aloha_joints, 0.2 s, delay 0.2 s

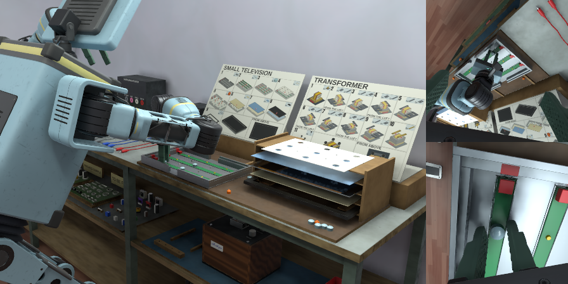R joints 103 22 -78 103 75 -99 146, 470 -56 829, 0 -1 -100, 93 38 0, 24. L joints 145 59 -64 119 126 -93 16, 367 190 1174, 17 -45 -88, 86 50 -9, 110. Torso joints 356. Base. Camera -547 -1266 1353, 70 66 -28, 69 -72 3
[2.534, 1.024, -1.116, 2.083, 2.207, -1.620, 0.271, 1.00, 1.801, 0.376, -1.357, 1.798, 1.309, -1.733, 2.554, 0.22, 0.356, 0.000, 0.000, 0.000]

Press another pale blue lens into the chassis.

[2.531, 1.022, -1.118, 2.087, 2.204, -1.616, 0.273, 1.00, 1.824, 0.503, -1.317, 1.887, 1.365, -1.758, 2.529, 0.23, 0.358, 0.000, 0.000, 0.000]
